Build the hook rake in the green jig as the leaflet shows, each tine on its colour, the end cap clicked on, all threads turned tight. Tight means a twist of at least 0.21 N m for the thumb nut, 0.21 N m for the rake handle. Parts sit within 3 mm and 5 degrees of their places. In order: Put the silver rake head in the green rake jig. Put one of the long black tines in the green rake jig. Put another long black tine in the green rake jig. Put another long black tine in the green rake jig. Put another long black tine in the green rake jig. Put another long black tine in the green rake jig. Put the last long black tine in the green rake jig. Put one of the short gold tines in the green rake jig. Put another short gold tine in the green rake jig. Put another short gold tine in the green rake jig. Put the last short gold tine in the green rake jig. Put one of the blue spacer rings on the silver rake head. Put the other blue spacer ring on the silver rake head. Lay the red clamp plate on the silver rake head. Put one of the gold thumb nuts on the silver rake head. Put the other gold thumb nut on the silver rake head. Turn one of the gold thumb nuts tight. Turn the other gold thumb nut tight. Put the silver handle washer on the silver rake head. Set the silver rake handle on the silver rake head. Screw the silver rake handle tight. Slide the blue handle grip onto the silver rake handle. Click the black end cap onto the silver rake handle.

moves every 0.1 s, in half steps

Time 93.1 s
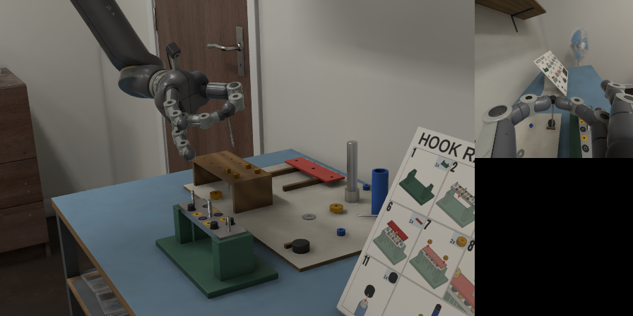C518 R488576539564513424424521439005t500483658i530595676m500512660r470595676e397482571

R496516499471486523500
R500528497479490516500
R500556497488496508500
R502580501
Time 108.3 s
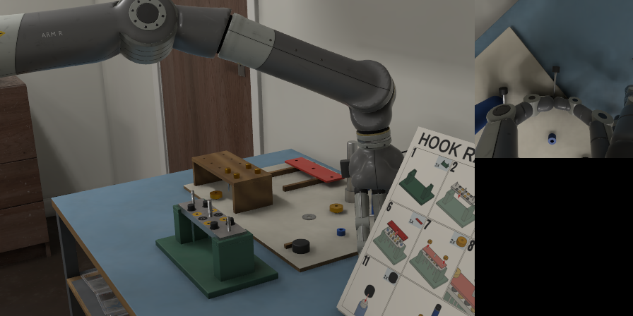C518 R559636534512599497478500403000t500488658i530625657m500508660r470625657e458535532

Rt500501499i500496504m500496498r500498502
Rt500502498i500493506m500495497r500493506
Ri500493506r500491508
Ri500492506m500495497r500491507
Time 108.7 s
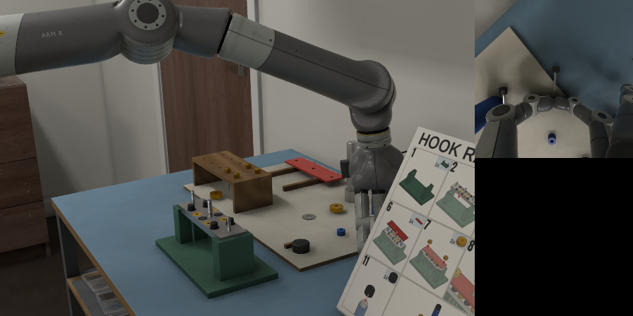C518 R559636534512599497478500403000t500488657i530619662m500508660r470620662e458535532

Ri500492506r500492506
Ri500492506r500492505
Rt500503499i500492505r500495504
R500498503i500492505r500496503
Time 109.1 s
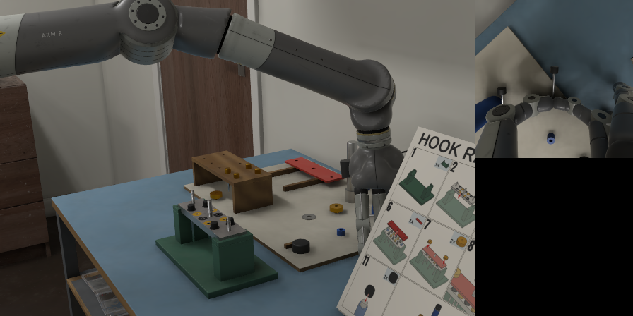C518 R559635534511599496478499403000t500488657i530610668m500507659r470611668e458535532

R501484506i500492505
R499466504i500492505
R490464500i500493504m500496498
R478474498502500501500t500501499i500498501m500498499r500502499
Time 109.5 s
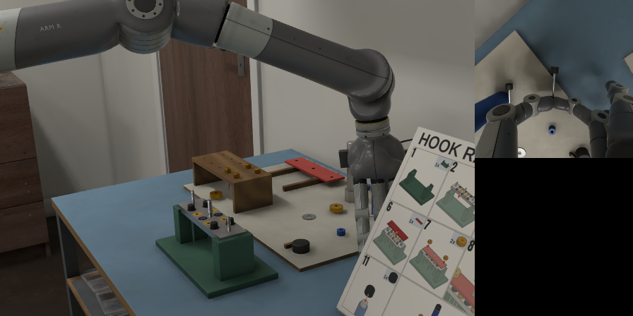C518 R558630534512599497478500403000t500488657i530601674m500507660r470609670e457529533

R456484497499500504500i500503498r500504497
R433486497498500506500i500507496r500506496
R413488501496500507500i500507496r500506495
R406490508495500509500
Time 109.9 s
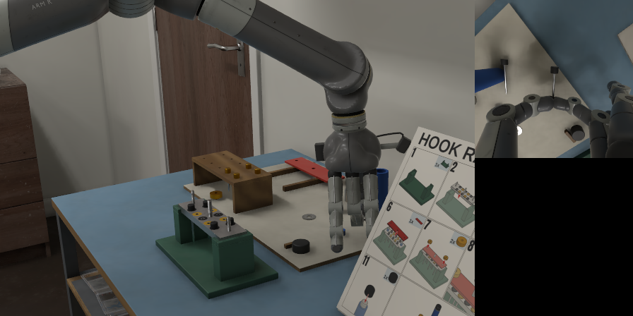C518 R544627534508600496478498402000t500488657i530606671m500507660r470612667e450514539

R403494511495500509500t500502499i500501499r500502498
R405496512495500509500i500499500m500497498r500495503
R410498514495502509500i500497502m500496498r500492505
R425502516497502510500t500503499i500494503r500492505
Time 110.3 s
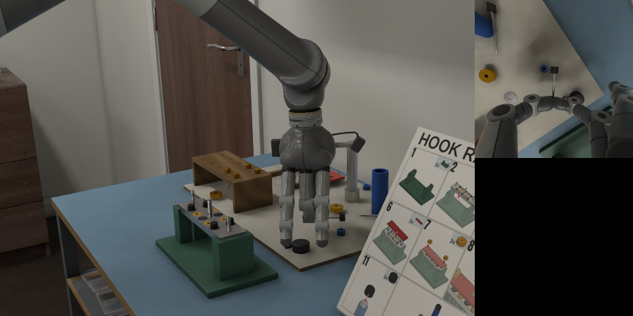C518 R523626537503600494478495403000t500488657i530606671m500507659r470610668e441501547

R450508516496500507500i500493504r500492505
R475514515496500507500m500495498r500492505
R495518512i500495503m500496498r500492504
R506524505t500501499i500500499m500498499r500497502
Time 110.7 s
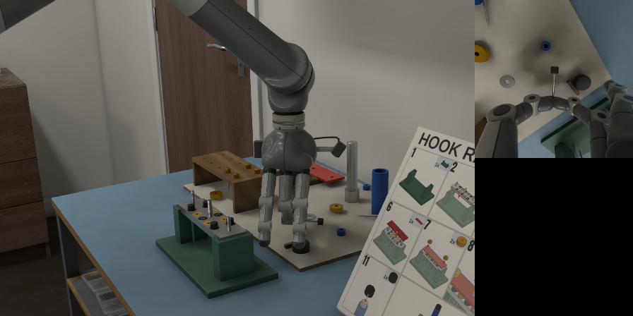C518 R516629540499600492478492403000t500489658i530599674m500507660r470601674e438501550

R506530502i500505497r500503498
R502530501i500509495r500507496
R500520500i500509495r500508495
hold
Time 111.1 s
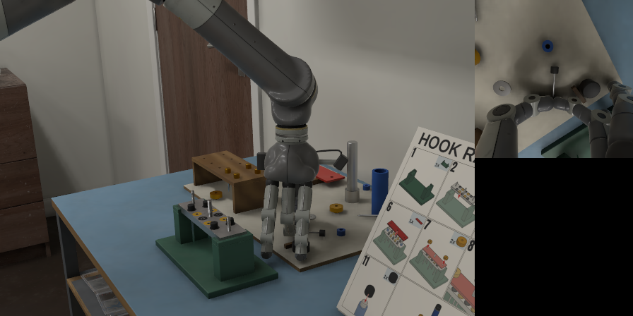C518 R517635541498600492478491403000t500488658i530604671m500507660r470604672e441505550

hold
Ri500503499r500503498
Ri500501499r500502499
Rt500501500i500499500m500499500r500500501
Rt500499500i500498501m500501500r500498501
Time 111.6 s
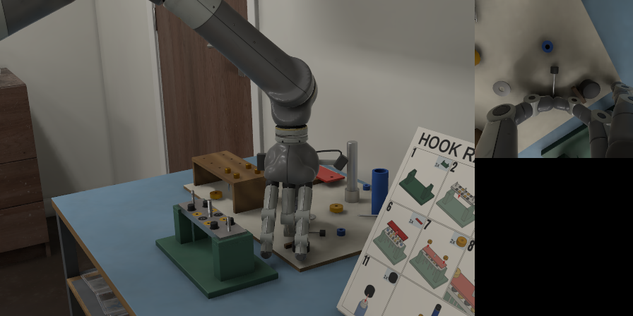C518 R517635540498600492478492403000t500488658i530609669m500507660r470610668e441505550

Rt500497500m500502500
Rt500496500m500504500
Rt500490500i500506496m500511500r500507495
Ri500511492m500512500r500512492
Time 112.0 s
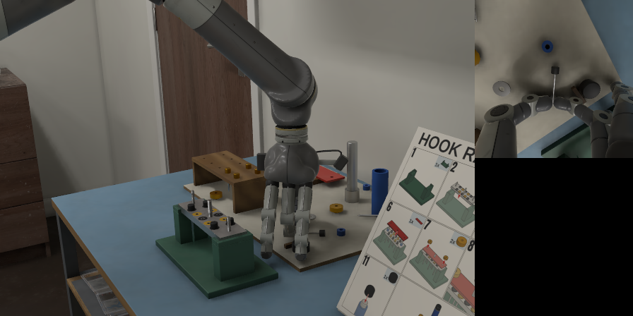C518 R517635540498600492478492403004t500484658i530609669m500511660r470608669e441505550

Ri500513491r500514490
Ri500510492
Ri500506495r500507495
Ri500504497
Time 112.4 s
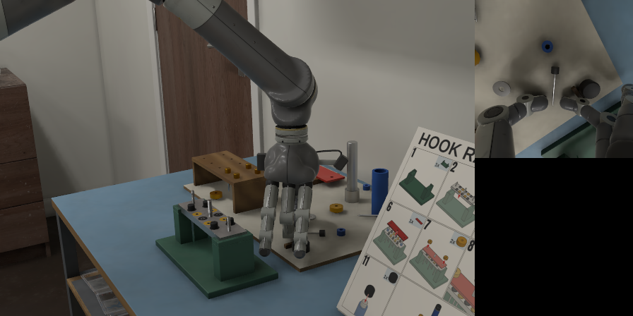C518 R517635540498600492478492403019t500478658i530622659m500521660r470622659e441505550

Rr500503498
R500498500
R500484500
R503470500
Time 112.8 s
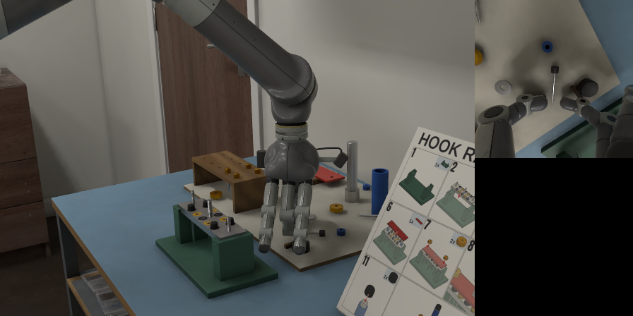C518 R517632540498600492478492403020t500477658i530625657m500521660r470624658e440504550

R511470496r500501499
R522482495502500501500
R539492490504500501500
R554496488506500499500r500502498
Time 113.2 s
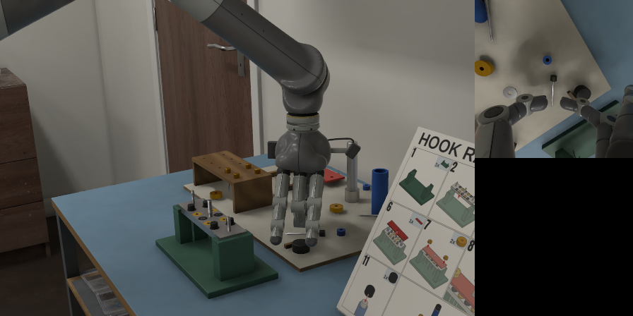C518 R522629539498600493478493403020t500477658i530625657m500521660r470623658e442504548

R551498488504500498500
R538502492504500498500
R521502497
hold
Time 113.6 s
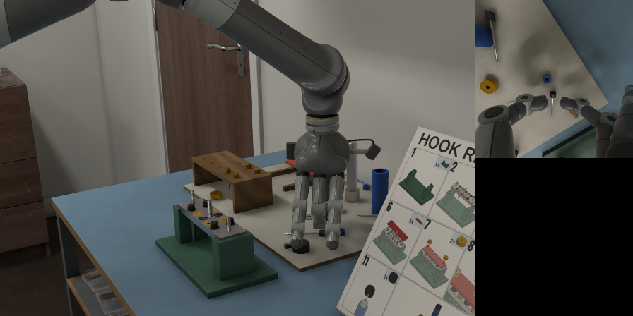C518 R531629537499600496478496403020t500477658i530625657m500521660r470623659e447509543

hold
R499498502
hold
hold
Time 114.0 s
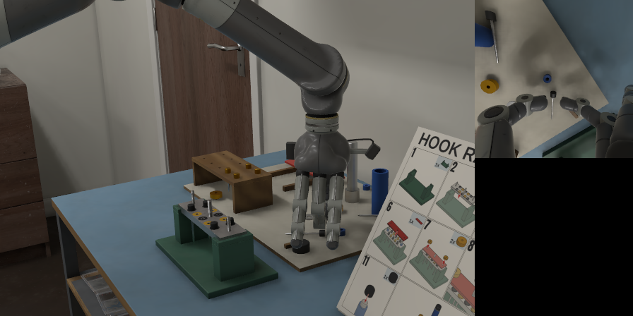C518 R531629537499600496478496403020t500477658i530625657m500521660r470623659e447509543

R498518499
R497534497
R498534499
R500522500
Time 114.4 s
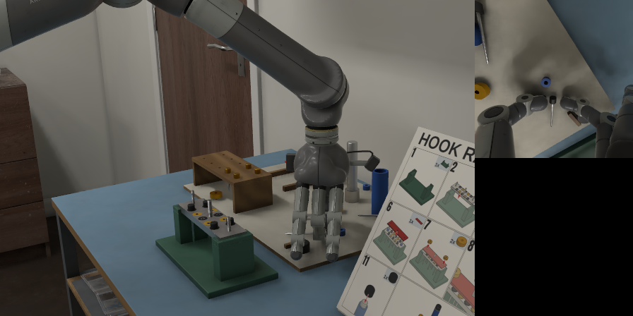C518 R531634537499600496478496403020t500477658i530625657m500521660r470623659e448512543

R500512500
R500504500
hold
Rt500499501
Rt500503501m500496500r500502498
Rt500504501m500495500
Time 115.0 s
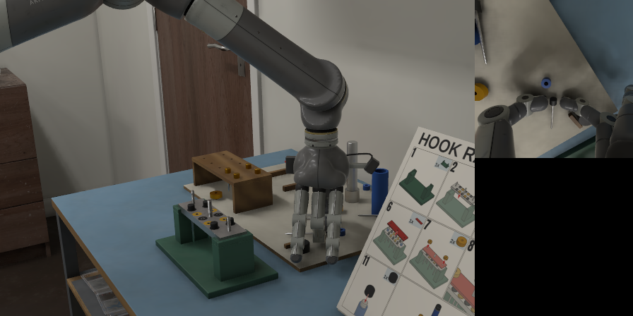C518 R531636537499600496478496403017t500479657i530625657m500519660r470622659e448513543

Rm500495500
Rt500504500m500495500
Rm500495500
Rt500503500m500495500
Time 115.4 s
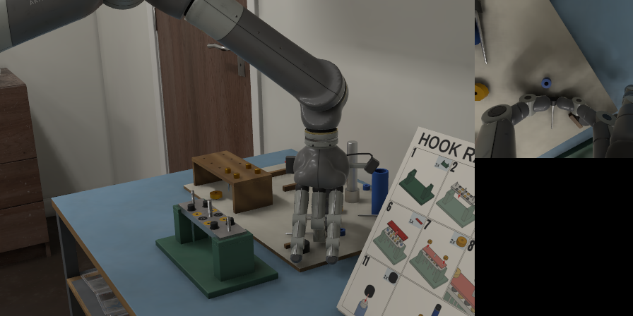C518 R531636537499600496478496403009t500482657i530625657m500514660r470622659e448513543

Rt500499500m500499499
Rt500500499i500497502m500497497r500501499
Rt500502498i500493506m500494496r500496503
Ri500493506r500492506
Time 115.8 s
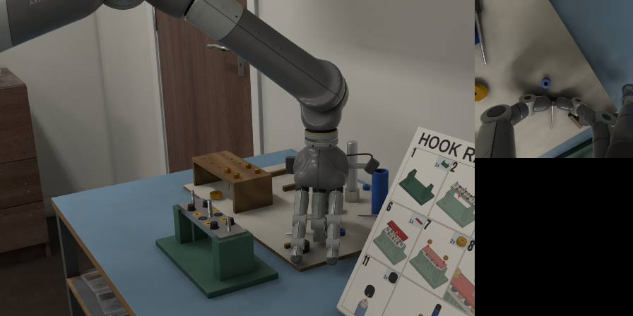C518 R531636537499600496478496403008t500482657i530622659m500513659r470620661e448513543

Rt500503499i500492506r500491507
R499500502i500492506r500494504
Rt500504499i500492506m500495498r500496503
Ri500492505r500496503
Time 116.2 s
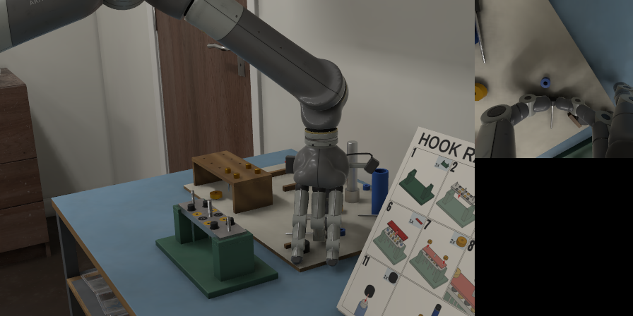C518 R530635537499600495478495403007t500483657i530612667m500512659r470611668e448513544

Ri500492505
Ri500492505m500494498r500497502
Ri500492505e497506510
Re491512524
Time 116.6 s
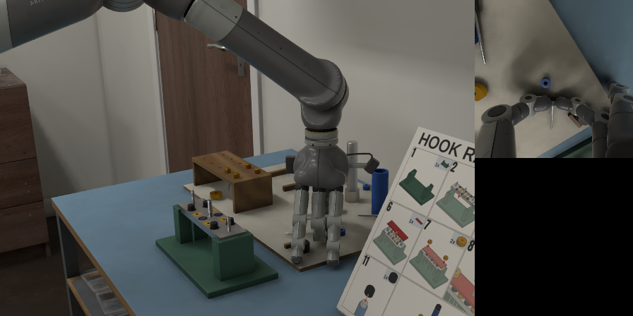C518 R530635537499600495478495403006t500483657i530602673m500512660r470612667e448514545

Re490516528
Re490518528
Re490522528
R500504500e491524526
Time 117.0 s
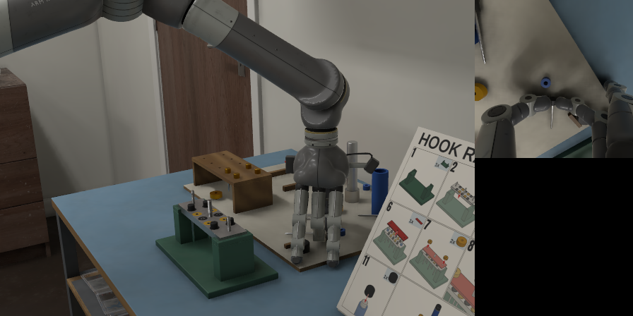C518 R530635537499600495478495403006t500483657i530600674m500512660r470612668e445518551

R500500500e491520524
R500482500e492496509
R500464500503500497500t500504498i500499500m500494497r500496503e492472501
R495460496499502489500
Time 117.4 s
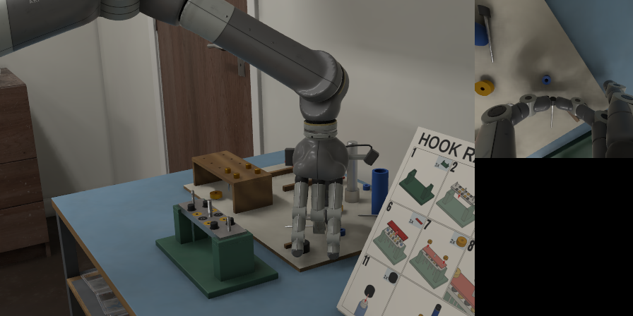C518 R530632537500600496478496403006t500483657i530599675m500512660r470609670e443518554

R488466495497504479500
R477460494493508468500i500498501
R469448487489512460500
R460440483484514456500
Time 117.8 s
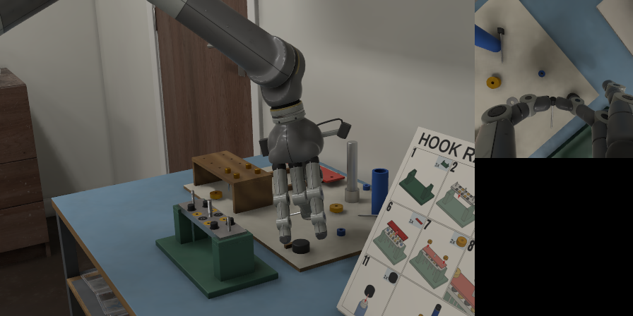C518 R525621535526596489470497405006t500483657i530597676m500512660r470607671e430504564

R456436482480516455500
R454436480478514454500
R452436479478512454500
R452438476477512453500
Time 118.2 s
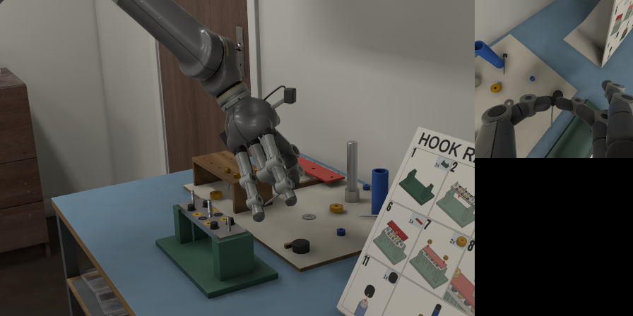C518 R516606530554579472459496409006t500483657i530597676m500512660r470607671e406494575

R452442476476512454500
R452444476476510454500
R452448476477510453500
R449456474475508451500
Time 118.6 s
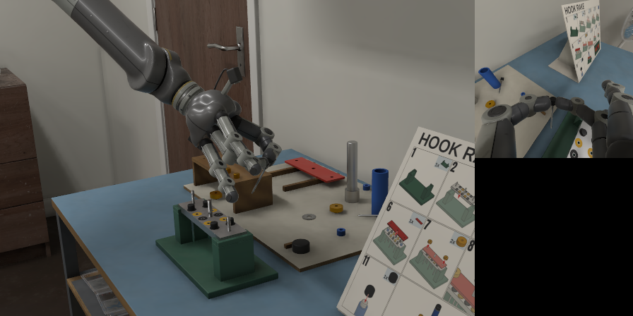C518 R505594524574551456451497413006t500483657i530597676m500512660r470607671e384498586

R448466475475506451500
R457490477477506455500e419638558
R468514479479506459500e445648545
R480530486481504466500e466642529
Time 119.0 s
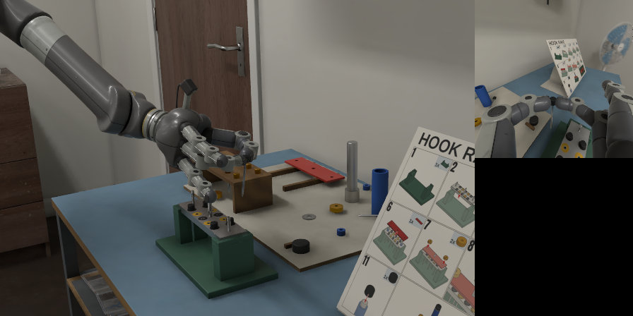C518 R497591520583521449448499415006t500483657i530597676m500512660r470607671e368523597

R491536492488502474500e484612516
R498526496493502486500e498564506
R501510498497502495500e502526501
Re503504500
